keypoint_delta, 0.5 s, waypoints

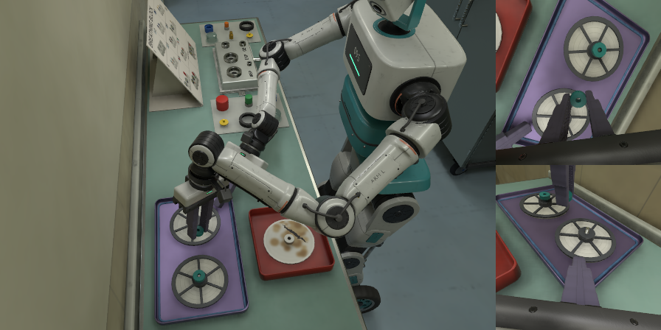R -85 912 670, -51 56 -65, -79 0 61, 0. L -128 851 542, -15 98 -14, -71 -21 -68, 27. Camera 1813, 0 75 67, 100 0 0

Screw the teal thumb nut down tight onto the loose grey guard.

R500502500500502500500502500 L463515549545514536528495530
